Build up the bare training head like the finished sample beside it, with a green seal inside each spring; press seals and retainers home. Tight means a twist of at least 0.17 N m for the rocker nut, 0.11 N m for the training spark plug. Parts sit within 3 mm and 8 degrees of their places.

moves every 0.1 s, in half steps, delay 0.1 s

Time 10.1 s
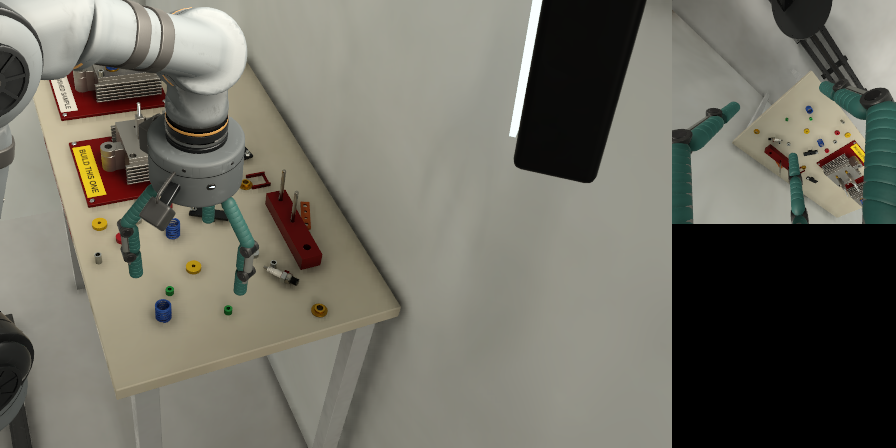C545 R482666393500600500409500458128e447571351

hold
B501500498
B503500493
B506500486
B510500479
B514500473
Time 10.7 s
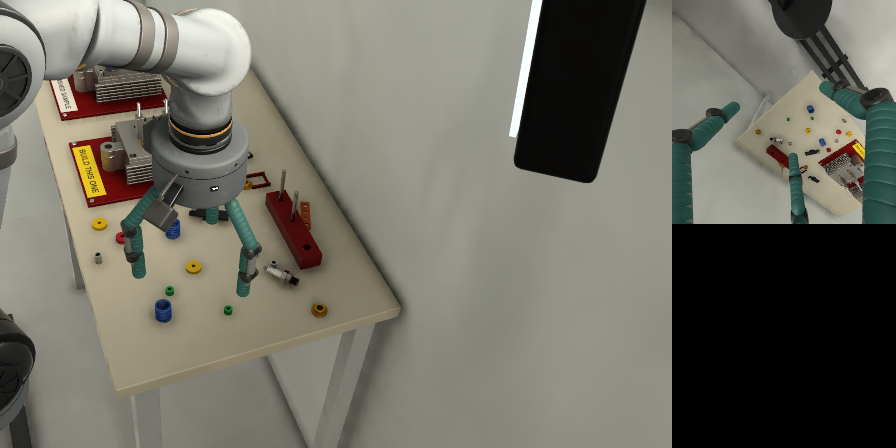C545 R484666393500600500408500461128e448571352

B517501466
B520502459
B524502453
B527503447
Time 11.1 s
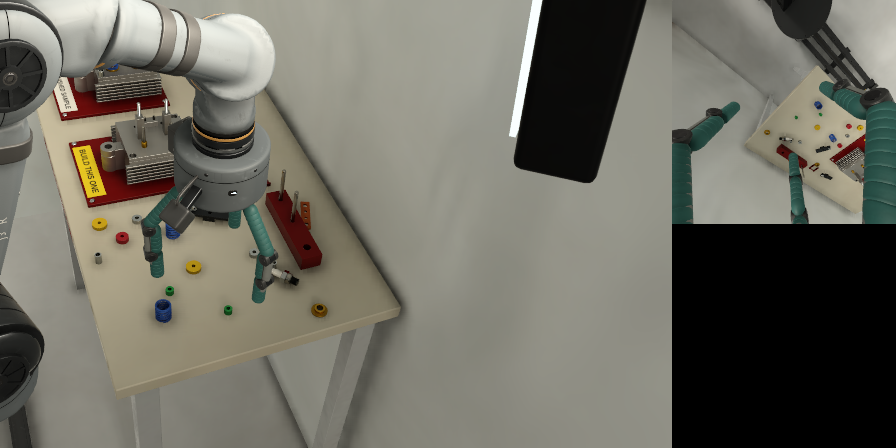C545 R489666392500600500405500469128e450571354

B531505442
B534507437
B537510433
B540512429
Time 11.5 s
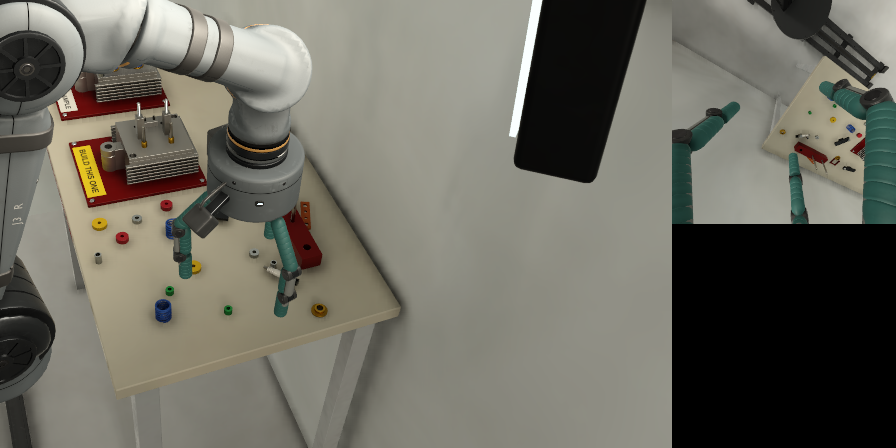C545 R499666389500600500401500488128e453571361

B543515425
B544519421
B546523418
B546526416
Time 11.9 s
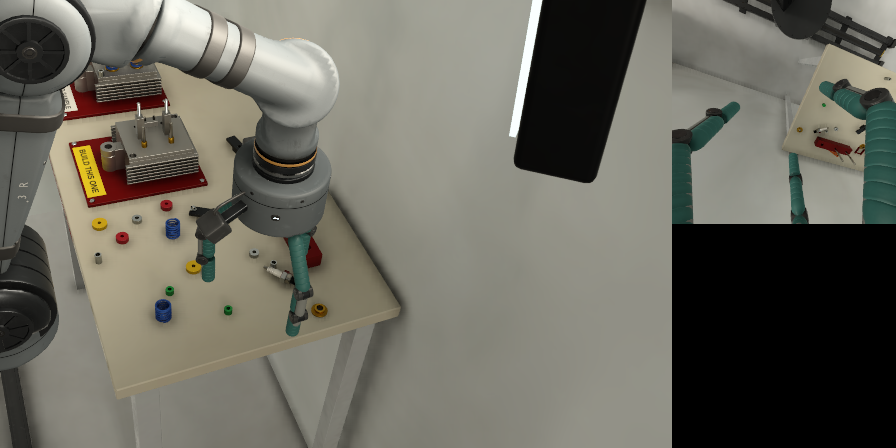C545 R505666385499600500400499508128e454571365

B545529416
B544533415
B542536414
B540538414
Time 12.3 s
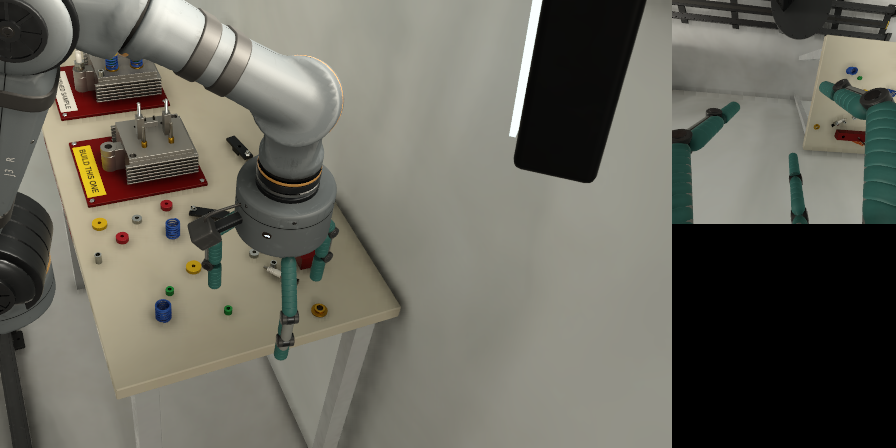C545 R505666378499600500405499533128e451571372

B536540415
B532542417
B529542419
B525541422
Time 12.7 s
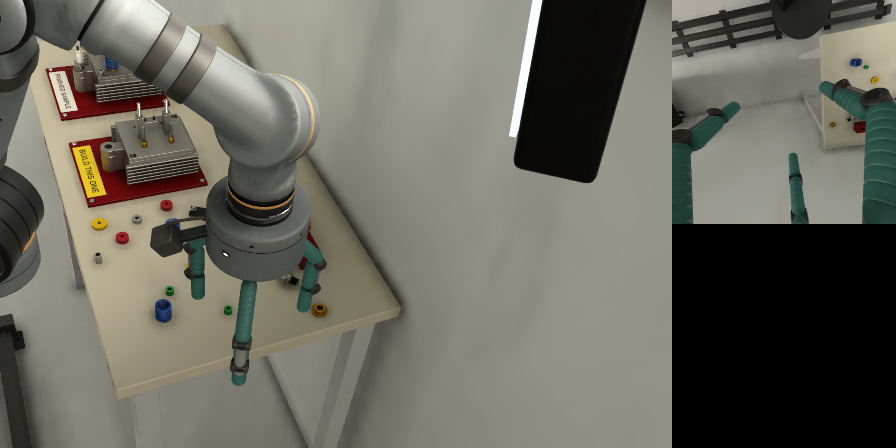C545 R496666368499600500419499558128e441571378

B521540425
B518538428
B514536432
B510534437
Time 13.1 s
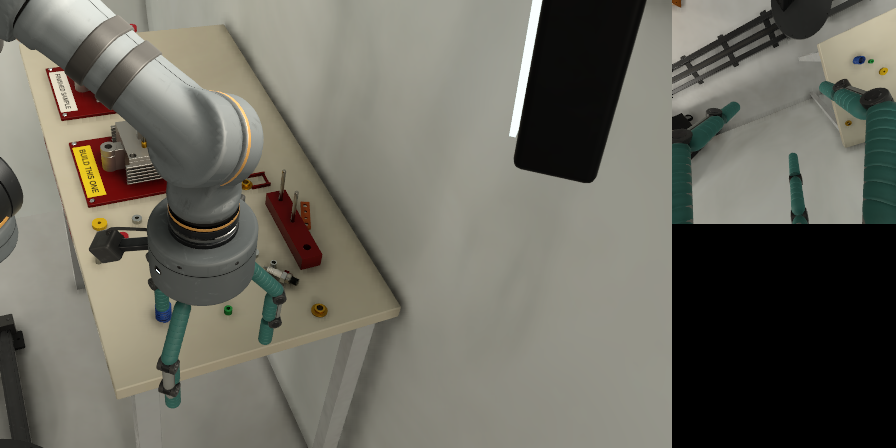C545 R485666361500600500432500573128e434571380

B508531442
B507527448
B505524454
B502520459
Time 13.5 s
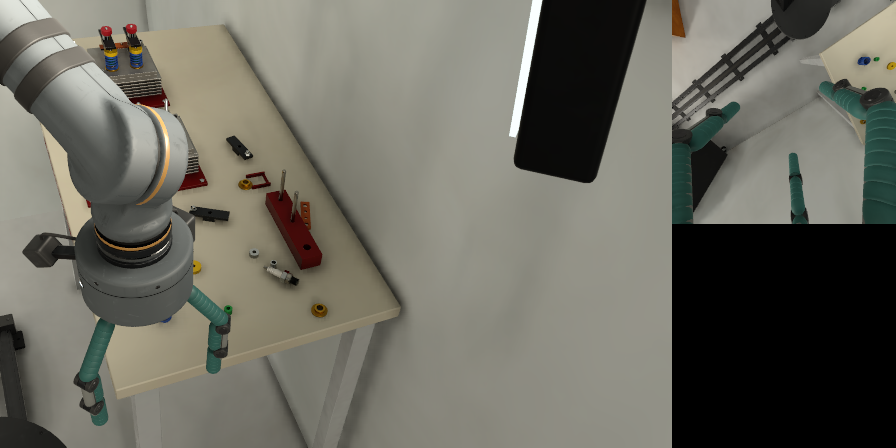C545 R471666353500600500447500585128e424571382

B501517465
B501513472
B501510479
B501507486
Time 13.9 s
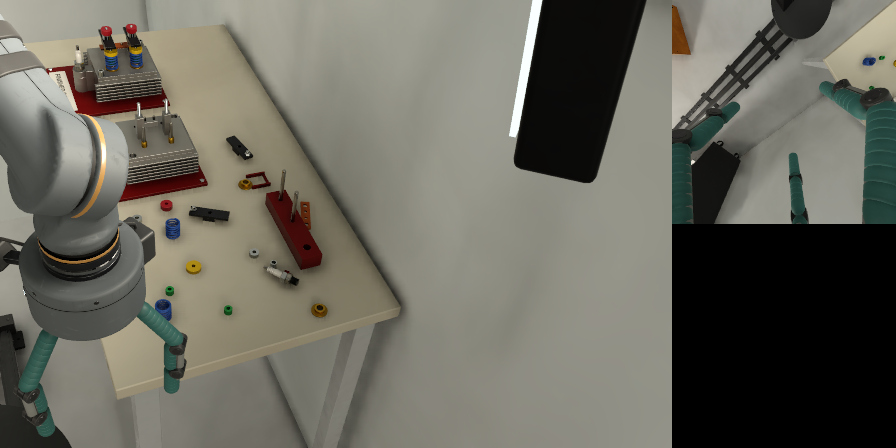C545 R462666349500600500456500590128e418571383

B500504493
hold
hold
hold
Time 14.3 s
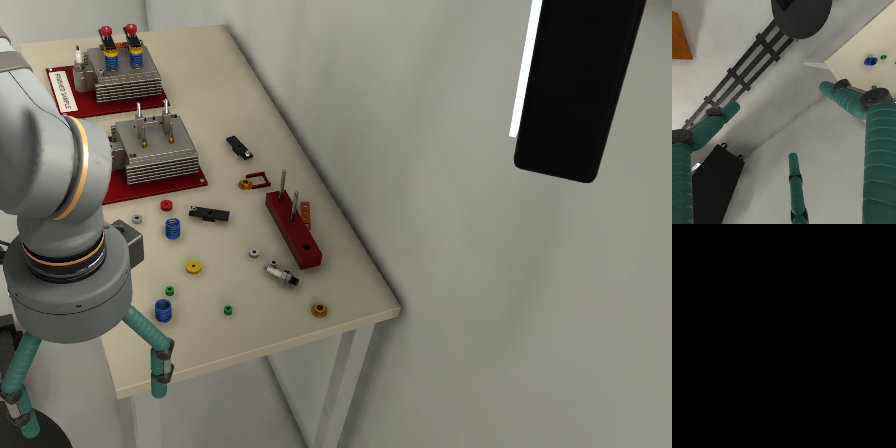C545 R460666349500600500457500590128e418571383

hold
hold
hold
hold
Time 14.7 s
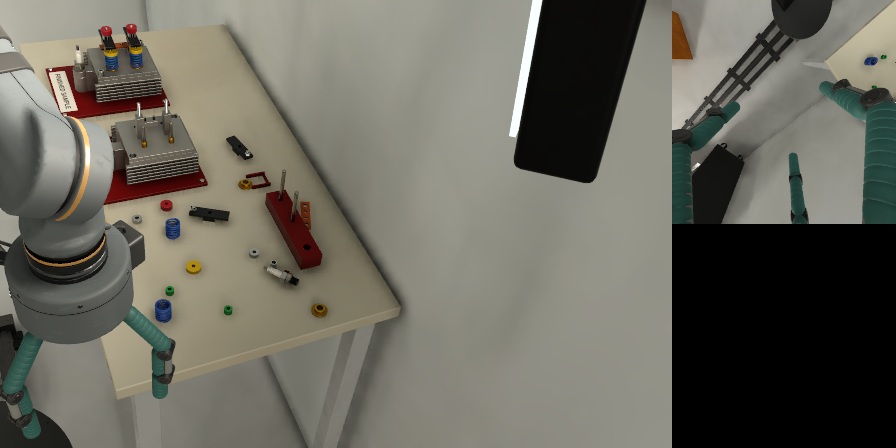C545 R460666349500600500457500590128e418571383

hold
R500502500
R500510500e500510500
R500524500e500526500
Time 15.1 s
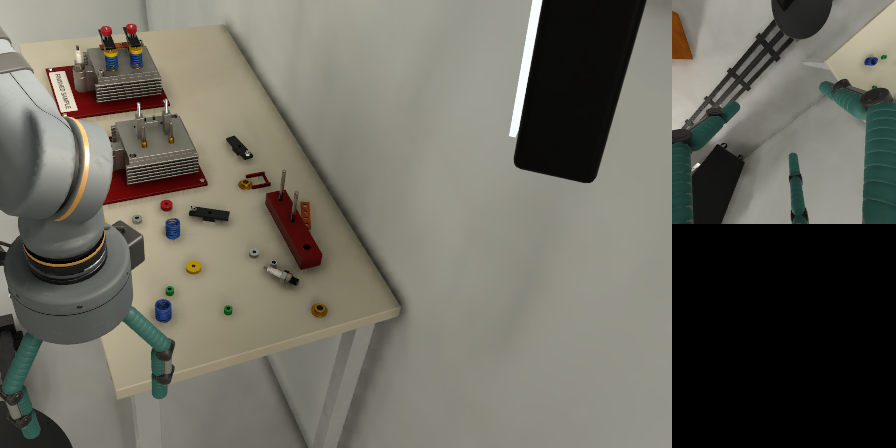C545 R460667349500600500457500590128e418571383

R500540500e500540500
R500550500e502544499
R500552500e504544499
R500548500e502542499
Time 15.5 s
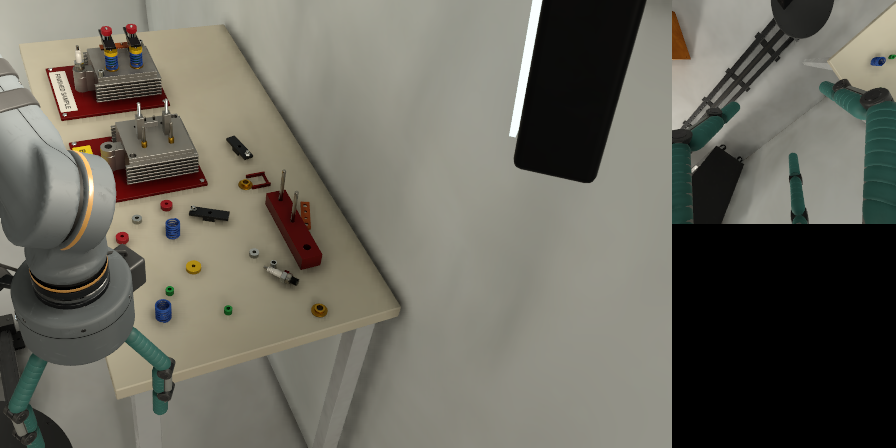C545 R460677349500600500457500590128e418580383

R500542500e500542500
R500540500e498542501
R500540500e498542501
R500534500e496542501
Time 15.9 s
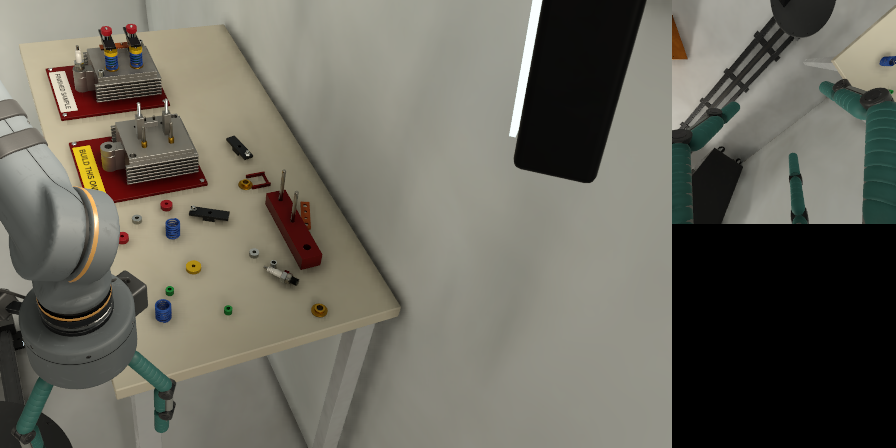C545 R460686349500600500457500590128e418589383

R500520500e496532501
hold
R500500500
hold
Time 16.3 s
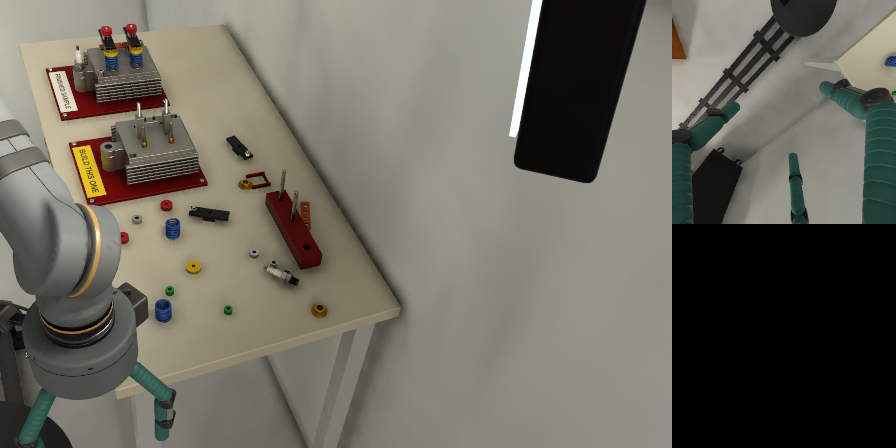C545 R460688349500600500457500590128e418594383

hold
R500502500
hold
Re491502488
Re486502480
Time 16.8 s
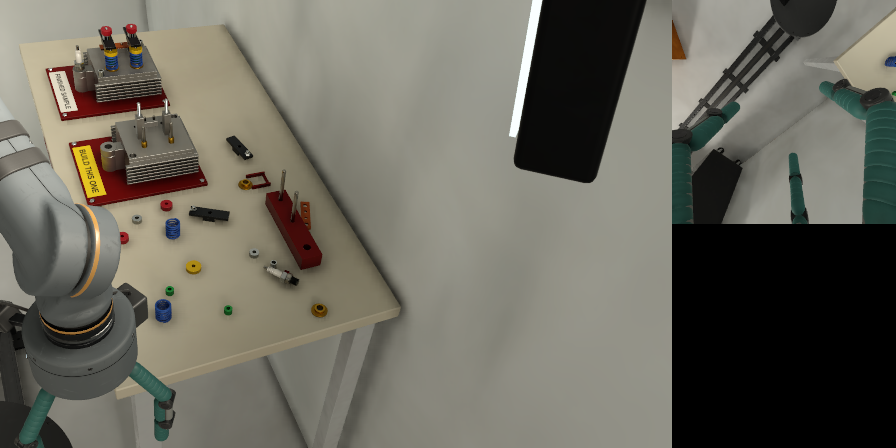C545 R460689349499600500457500590128e417594382

Re483502479
Re486502480
Re486502480
Re486502480
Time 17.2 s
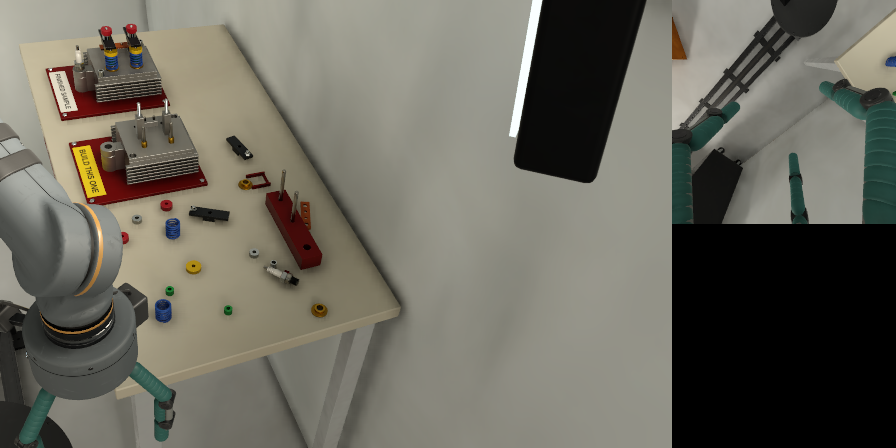C545 R460689349499600500457500590128e415594379

Re486504480
Re486506482
Re487506484
R498498505502500499460
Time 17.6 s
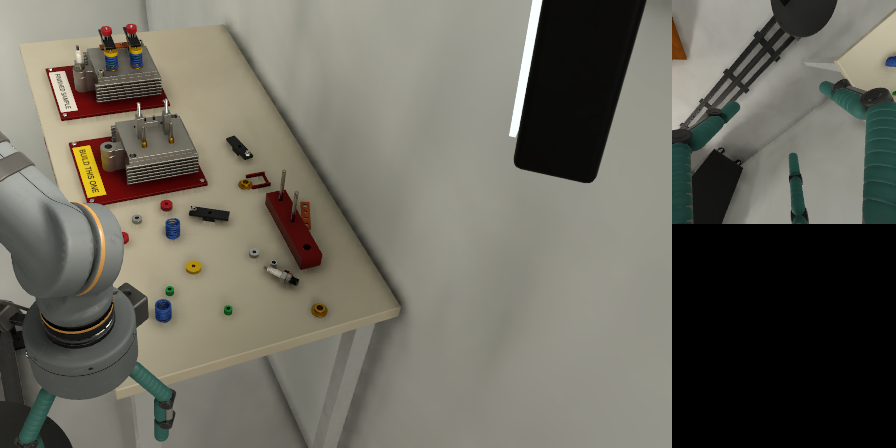C545 R460689348499600500457500590128e412595375

R495488519502498499460e481498501
R490482539500496500460
R483486561500494500460
R480496579500490500460
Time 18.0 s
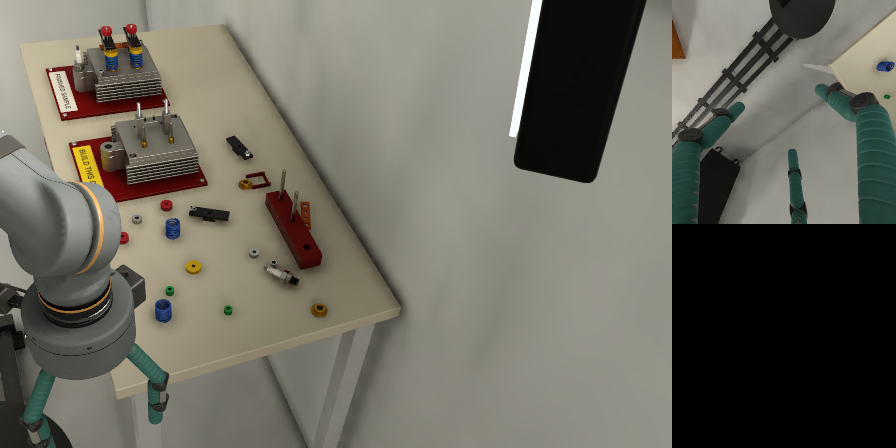C545 R459686354500600500456500590113e408594375

R477504593500488500460
R473510599500486500460
R470514602503486501460
R473518604503486501460
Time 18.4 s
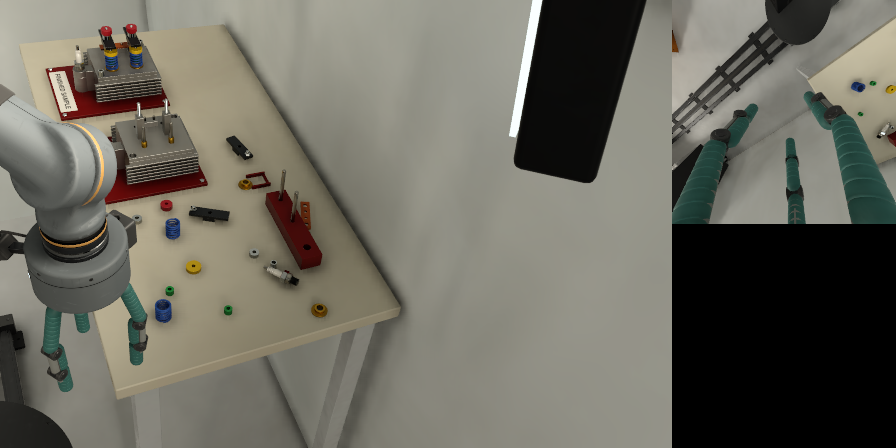C545 R453688377500600499446501584073e398592385

R473520604503486501460
R473522604503486501464e492498507
R472526602503488501500e504500499
R471528600503488501500e516500502
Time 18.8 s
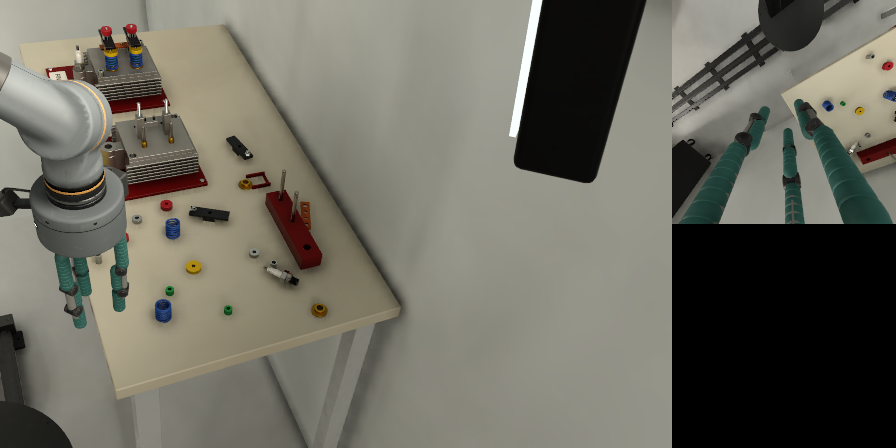C545 R447693399500600499438501579037e396591387

R471530600503486501500e525502509
R474532603503486501500
R473536599504486500500
R474540601504486500500
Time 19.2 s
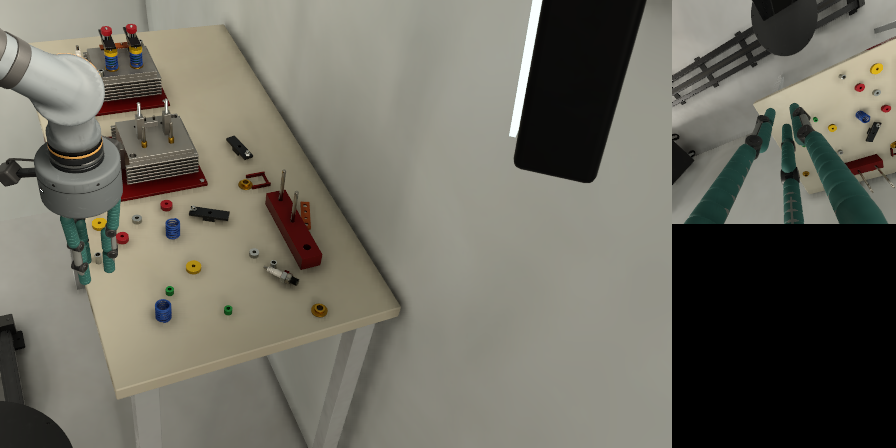C545 R442699417500600499431501573028e401592390

R475544598503486501500
R474548597503488501500
R476554591503488501500
R478560584503486501500
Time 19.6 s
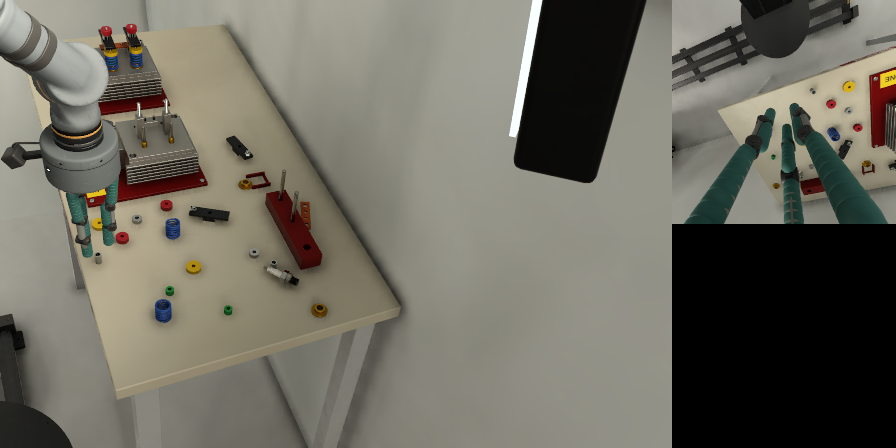C545 R436710440500600499424501565028e413594407

R483562569503488501500
R487562553503490501500
R492556533504492500500
R497544519
